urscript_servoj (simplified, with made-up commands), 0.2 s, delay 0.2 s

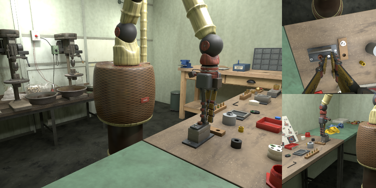R joints 3 26 39 85 0 29 1, 597 -27 907, 1 0 -100, 6 100 0, 14. Torso joints 338. Base. Camera 963 -682 1174, -74 63 -23, 65 76 -1
servoj([0.0484, 0.4553, 0.6839, 1.4856, -0.0060, 0.5021, 0.0141])
rq_move(228)
set_torso([0.338])
set_base([0.000, 0.000, 0.0000])

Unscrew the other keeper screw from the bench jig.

servoj([0.0487, 0.4557, 0.6845, 1.4863, -0.0061, 0.5008, 0.0827])
rq_move(242)
set_base([0.000, 0.000, 0.0001])
